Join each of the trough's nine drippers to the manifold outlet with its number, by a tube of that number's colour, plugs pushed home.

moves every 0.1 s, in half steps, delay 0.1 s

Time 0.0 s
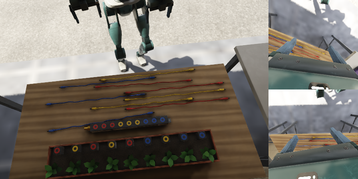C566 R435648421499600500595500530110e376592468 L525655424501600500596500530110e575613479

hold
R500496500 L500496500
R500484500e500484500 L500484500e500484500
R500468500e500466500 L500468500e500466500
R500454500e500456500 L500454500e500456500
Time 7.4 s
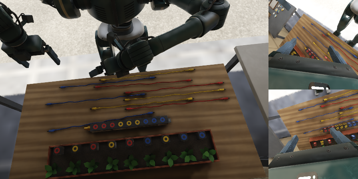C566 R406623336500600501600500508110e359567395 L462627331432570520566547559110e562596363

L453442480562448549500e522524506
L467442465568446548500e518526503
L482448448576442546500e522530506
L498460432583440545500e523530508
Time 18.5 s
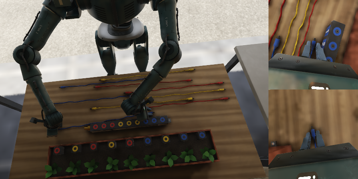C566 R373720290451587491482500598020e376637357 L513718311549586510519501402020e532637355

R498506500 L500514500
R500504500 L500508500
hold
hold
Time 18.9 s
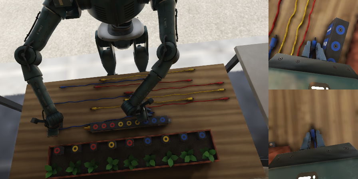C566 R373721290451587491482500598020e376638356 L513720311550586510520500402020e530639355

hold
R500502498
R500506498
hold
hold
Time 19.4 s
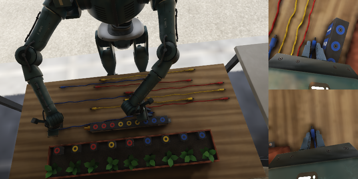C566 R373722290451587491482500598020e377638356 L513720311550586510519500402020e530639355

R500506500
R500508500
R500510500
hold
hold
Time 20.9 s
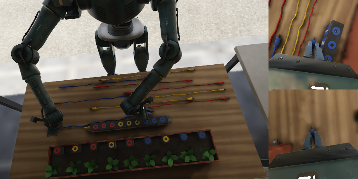C566 R375715291452587491482501598011e374636357 L512714311548587509521499402011e532636355

R544436528492514475500 L491424485484486519500
R546448528490516471500e458468527 L493434483480484522500
R548458530488518469500 L495446484478482524500
R550462530489518467500 L497448482476482524500
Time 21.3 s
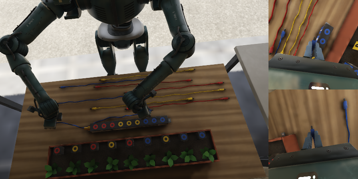C566 R385702297467594488494511599011e364628362 L509698308534594502531490406011e543624354

R550466530488518469500 L500452480476482524500
R550470530488518469500 L500454480478482524500
R552474530488518469500 L500458478478482524500
R552476530488516469500 L500462476478484524500
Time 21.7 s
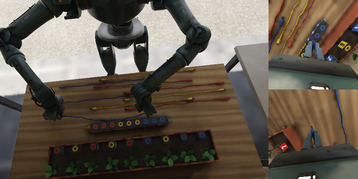C566 R396695304488598482511519597011e357626369 L509687304517598488547481413011e555619357

R552478526489516467500 L502464474478484524500e543486520
R550482524489518467500 L502466474478482526500
R548486522488518469500 L500470472476482526500
R547486518488516469500 L500476472478482524500
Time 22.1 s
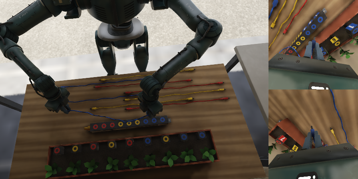C566 R407690309509596473529523593011e351625376 L510679298501596473561478424011e565616361

R547488516486516469500 L500476470478482524500
R545492512486518469500 L500480470476482524500
R544494508488518469500 L500482470476484524500
R542494505488516469500 L500486470478484524500
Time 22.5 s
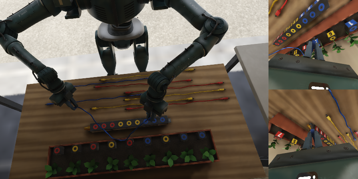C566 R417688313526589462547523585011e348626382 L509675292488589455575478437011e571618365

R538498503486516469500 L499490468478482524500
R536500499486518469500 L497490468478482524500
R535500495488518469500 L497492468476482524500
R533500491488518469500 L497496468476482524500
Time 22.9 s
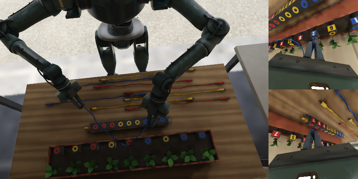C566 R426687313540577450562517576011e346629386 L509672285480577439586484451011e575622368

R531502488486518469500 L497498468476482524500
R529504486487518467500 L497500468476482524500
R526506482486516469500 L495500467478484524500
R524506478488516471500 L493504465478484522500e488542501
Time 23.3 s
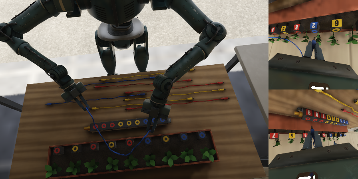C566 R432688310549561437575507566011e346635387 L508672278476561424594494465011e576629370

R527512470492512479500e521544490 L491512457485488517500e479534492
R529518464495508488500 L490516455491494509500e469524483
R520512476 L492512469e479510488
hold
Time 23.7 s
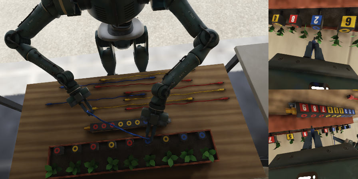C566 R438690304552550431580500560011e351644386 L506674269475550417596501472011e572637369

hold
hold
hold
hold
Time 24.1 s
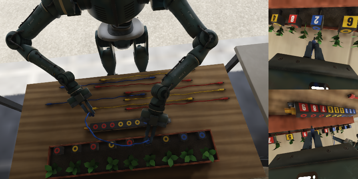C566 R439690304552550430580500559011e351645385 L506674269476550417596501472011e571637368

R500500500
hold
hold
L500518504
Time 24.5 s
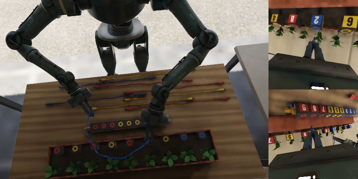C566 R439691304551550430580500559011e351645385 L506674269476550417596500472011e571637368

L500534506
L500532504
L500520502
L500512502
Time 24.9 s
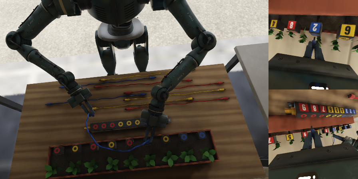C566 R439691303551550430580500559011e351645385 L506680269476550417596500472011e570640369

L500512500
L500510500
L500510500502498500500
hold
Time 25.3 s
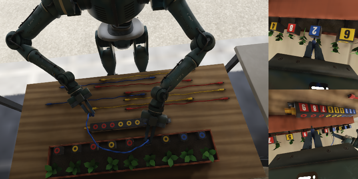C566 R439690304551550430580500559011e351645385 L506682269476550417596501472011e570642370

hold
hold
hold
L502516502502500498500
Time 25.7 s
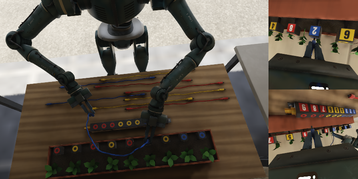C566 R439690304551550430580500559011e351645385 L506682269476551417596501473011e570642369

L502528502504500498500
L502538504508500499500
L502544506512500497500
L502552506
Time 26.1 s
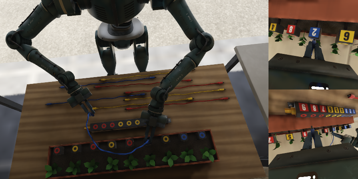C566 R439690304551550430580500559011e351645385 L506683269476551417596501473011e569643369

L503558506512500497500
L503554506
L503552506
L503550506
L502544506512500497500
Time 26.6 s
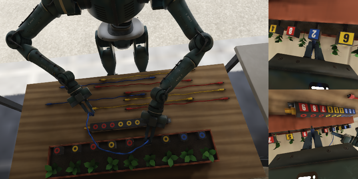C566 R438690304552550430580500559011e351645385 L506684269476551417596500472011e569643369

L502532504508500499500
L502518502504500500500e500496498
L502506500500498500500
L500496500500500500500
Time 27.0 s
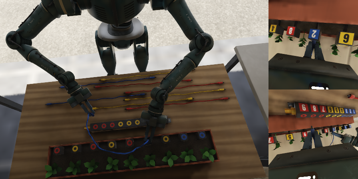C566 R439690304552550430580500559011e351645385 L506685270475550417596501472011e569643370

L500494498500500500500
hold
hold
hold
L500496500498500500513
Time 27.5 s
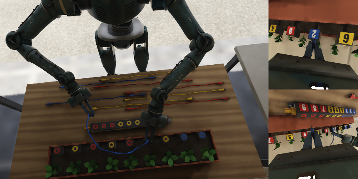C566 R439690303551550430580500559011e351645385 L506685270476550417596501472011e569643370

L500498500
hold
R504502500 L502506502
R528502502 L503502506
